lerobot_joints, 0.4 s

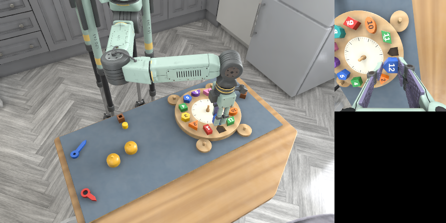R joints 32 95 -83 92 -85 97 -16, 752 130 107, -1 0 -100, 97 -24 -1, 36. Torso joints 576. Base. Camera 1205 -324 838, -58 31 -75, 47 88 0
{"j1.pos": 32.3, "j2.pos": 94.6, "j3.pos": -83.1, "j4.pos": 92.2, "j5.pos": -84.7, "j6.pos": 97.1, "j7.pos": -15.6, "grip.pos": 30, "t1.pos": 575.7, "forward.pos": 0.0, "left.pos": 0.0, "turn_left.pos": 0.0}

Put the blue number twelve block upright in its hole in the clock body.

{"j1.pos": 29.5, "j2.pos": 92.3, "j3.pos": -85.5, "j4.pos": 89.5, "j5.pos": -87.5, "j6.pos": 94.4, "j7.pos": -25.2, "grip.pos": 22, "t1.pos": 575.7, "forward.pos": 0.0, "left.pos": 0.0, "turn_left.pos": 0.0}
